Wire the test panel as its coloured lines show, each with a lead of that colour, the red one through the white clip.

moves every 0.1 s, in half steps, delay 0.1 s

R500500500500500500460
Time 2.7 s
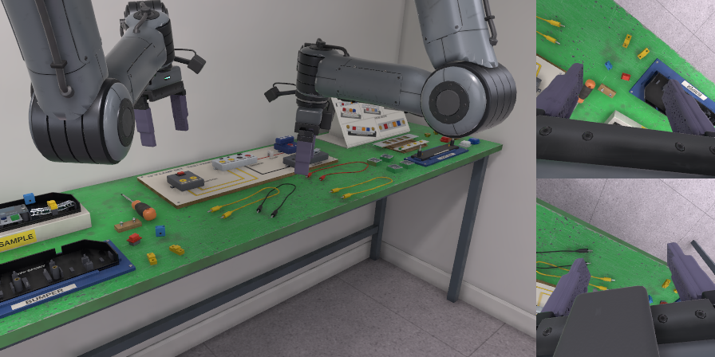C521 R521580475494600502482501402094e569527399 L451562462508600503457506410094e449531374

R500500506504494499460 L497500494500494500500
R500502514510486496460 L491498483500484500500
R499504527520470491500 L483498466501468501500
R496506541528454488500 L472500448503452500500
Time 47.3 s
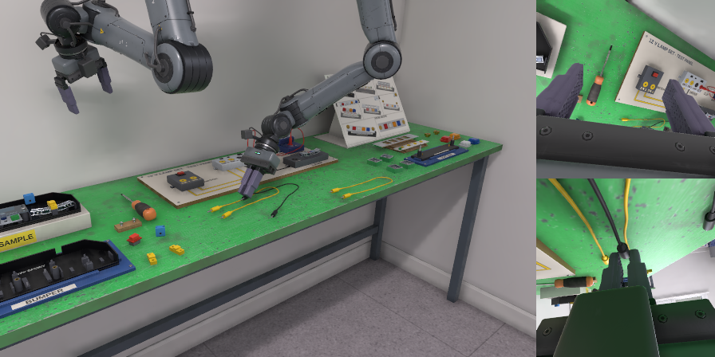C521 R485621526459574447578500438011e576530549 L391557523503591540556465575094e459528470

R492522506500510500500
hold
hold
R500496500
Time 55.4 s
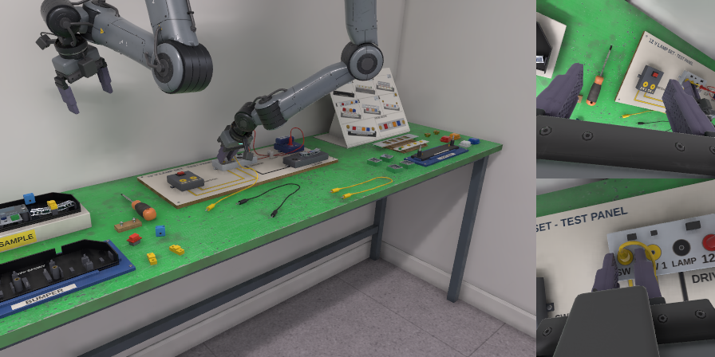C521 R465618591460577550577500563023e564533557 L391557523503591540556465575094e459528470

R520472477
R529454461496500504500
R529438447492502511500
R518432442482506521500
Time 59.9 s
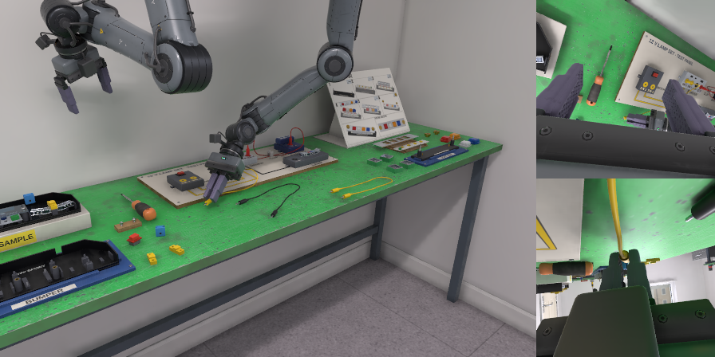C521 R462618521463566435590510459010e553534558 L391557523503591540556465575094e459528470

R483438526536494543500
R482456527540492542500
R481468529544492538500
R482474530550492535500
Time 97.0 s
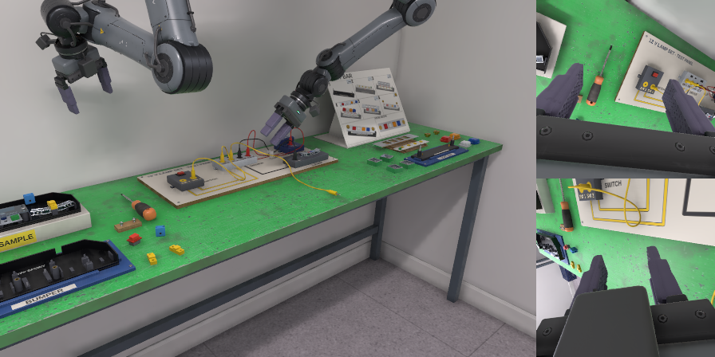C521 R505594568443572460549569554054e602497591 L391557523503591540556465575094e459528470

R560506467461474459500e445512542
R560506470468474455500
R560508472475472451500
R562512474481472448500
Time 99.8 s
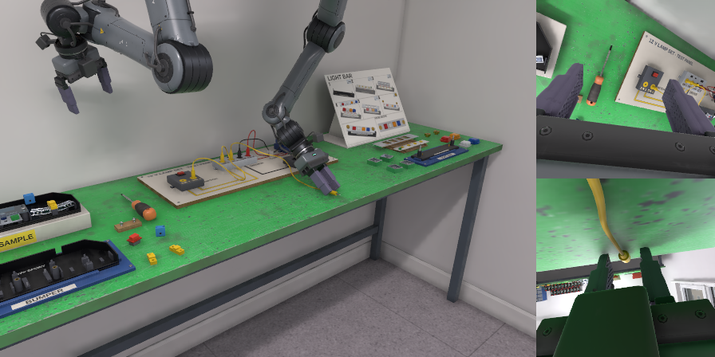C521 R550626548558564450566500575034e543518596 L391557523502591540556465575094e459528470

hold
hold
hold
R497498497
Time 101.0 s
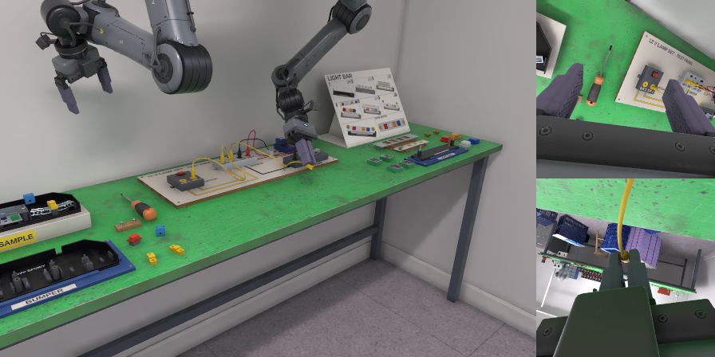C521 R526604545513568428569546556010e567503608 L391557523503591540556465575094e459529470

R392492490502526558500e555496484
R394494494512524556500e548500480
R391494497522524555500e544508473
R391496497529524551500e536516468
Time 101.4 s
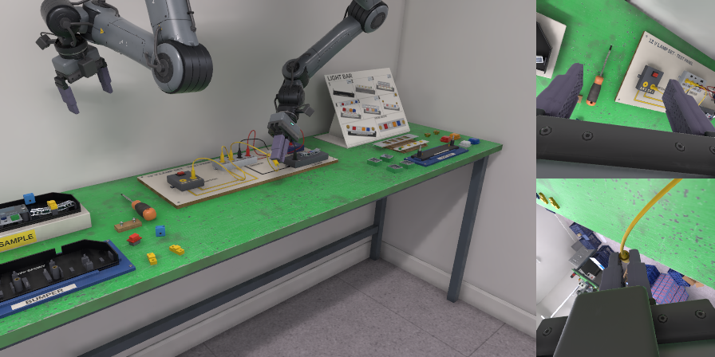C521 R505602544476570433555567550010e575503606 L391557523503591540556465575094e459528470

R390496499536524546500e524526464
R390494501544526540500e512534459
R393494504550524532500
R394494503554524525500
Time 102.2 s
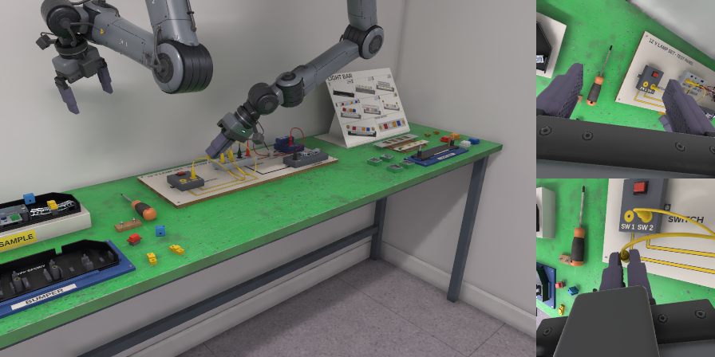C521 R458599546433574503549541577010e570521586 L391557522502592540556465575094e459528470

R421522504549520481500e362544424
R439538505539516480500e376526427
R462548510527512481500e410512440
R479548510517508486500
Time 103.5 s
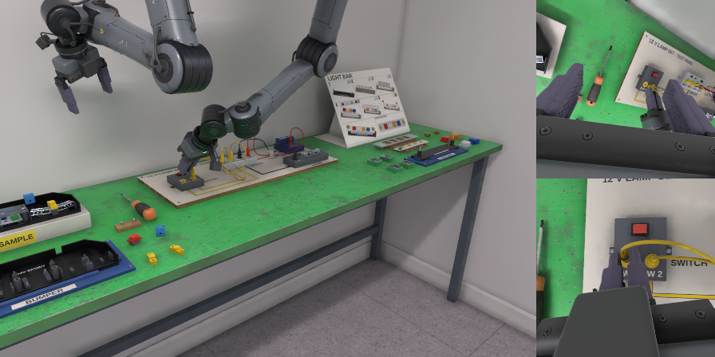C521 R440612549451577542565500576010e534532563 L391557523503591540556465575094e459528470

R501514501
R501516501
R504518499
R506518497
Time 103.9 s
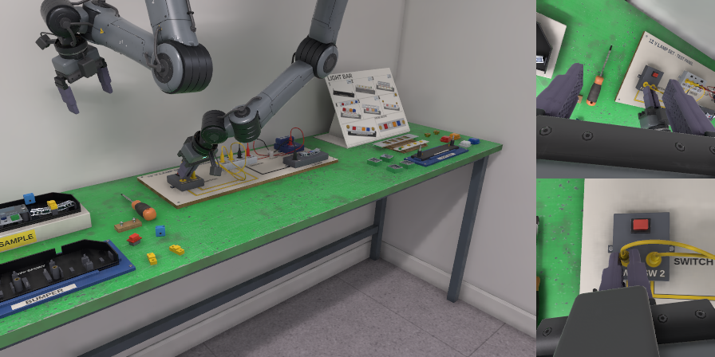C521 R440616549451576542565500576010e534532561 L391557523502591540556465575094e459528470

R507518496
R507518496
R508516494
R508520494
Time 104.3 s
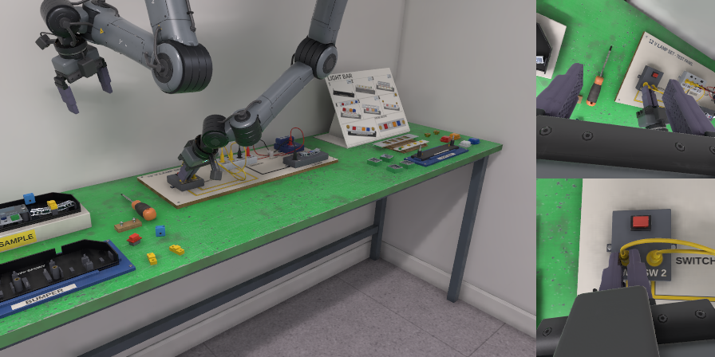C521 R440617549450575543565500576010e533532560 L391557523502591540556465575094e459528470

hold
hold
R508514497
R504508499
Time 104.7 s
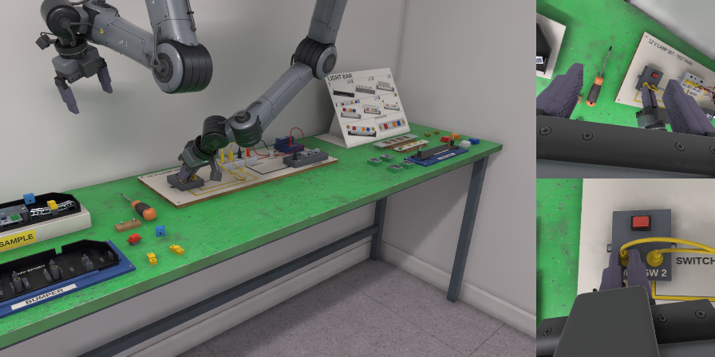C521 R440618549450575544566500575010e533532559 L391557523502591540556465575094e459528470

R503502500
R501498501
hold
hold
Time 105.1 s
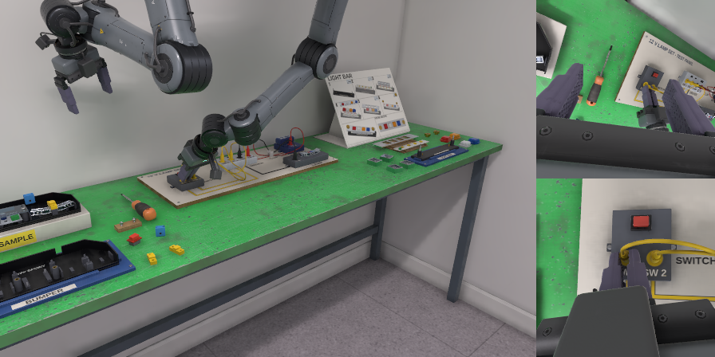C521 R440617549451576542565500576010e534532560 L391557523502591540556465575094e459529470

R501496501500500500512
hold
hold
hold
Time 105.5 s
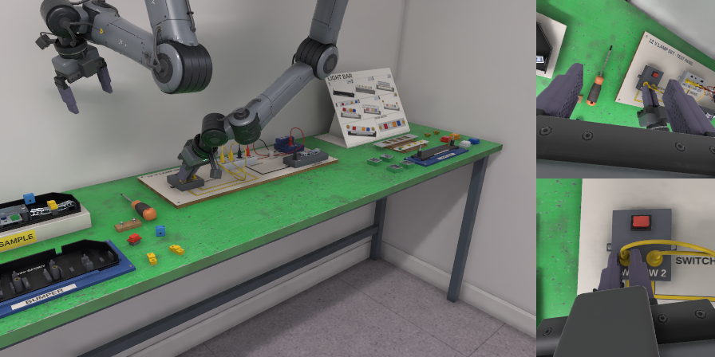C521 R440617549451577541565500576020e534532561 L391557523502591540556465575094e459528470

R501498499
R511486489
R528470477e509498517
R542454466
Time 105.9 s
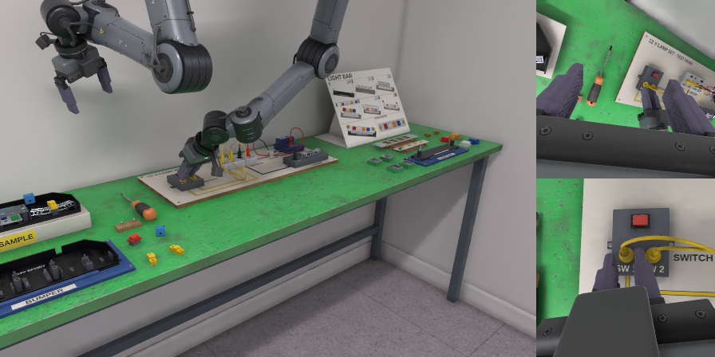C521 R442615547451577542565500576022e535532561 L391557523502591540556465575094e459528470

R546442461501500501535
R549436458
R549436458e506504489
R543442461e521512462
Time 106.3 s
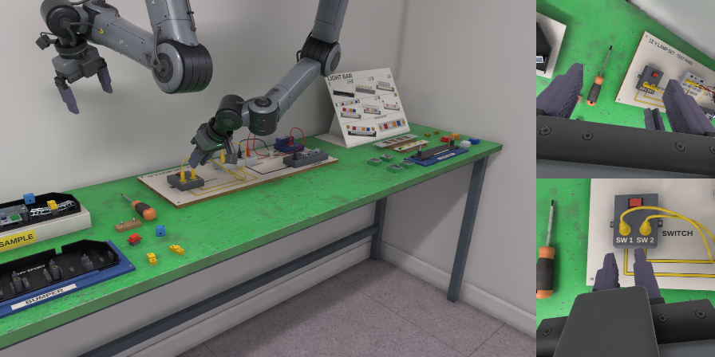C521 R454600537450576542565500576029e537532565 L391557523503591540556465575094e459528470

R539446460e560520421
R535450467e589518397
R535458476501502499500e586506400
R524470487e556498431
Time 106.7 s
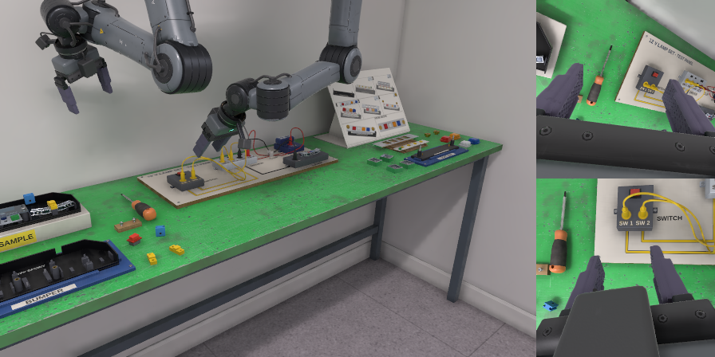C521 R462589530451577541565500576057e553535546 L391557522503592540556465575094e459528470

Re522498469
hold
R499500501
hold
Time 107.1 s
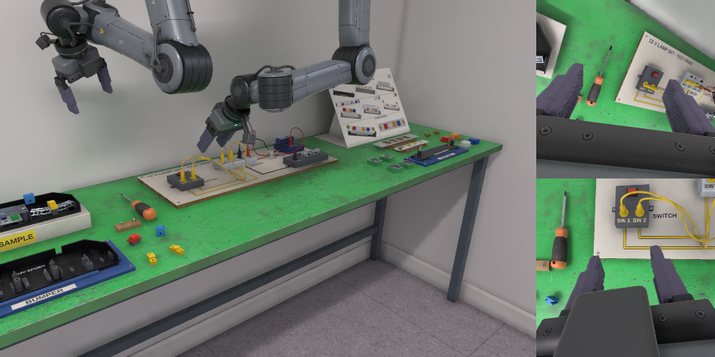C521 R463587529451577542565500576057e556535542 L391557523503591540556465575094e459528470

hold
hold
hold
hold
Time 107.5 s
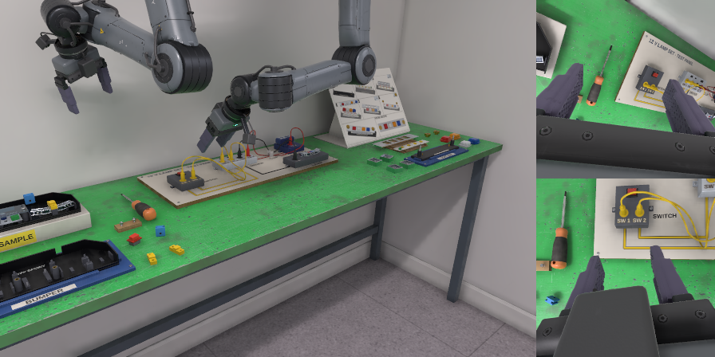C521 R463587529451577542565500576057e556535542 L391557523502591540556465575094e459528470

hold
hold
hold
hold
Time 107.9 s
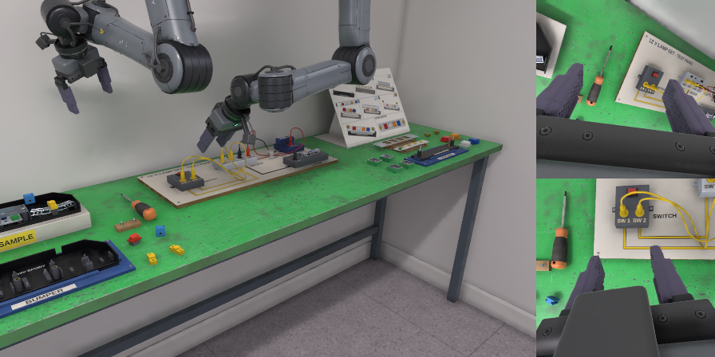C521 R463587529451577542565500576057e556535542 L391557523502591540556465575094e459528470

done
